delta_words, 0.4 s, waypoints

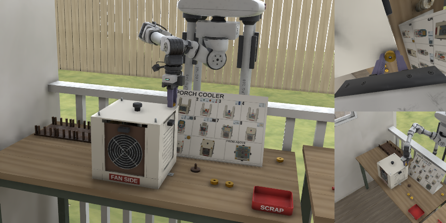R 32 400 1451, 0 100 0, 39 0 92, 29. Base. Camera 658, 1 29 96, 100 -3 0

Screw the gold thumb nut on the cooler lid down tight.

R tipaway 0 open 15 B500500500
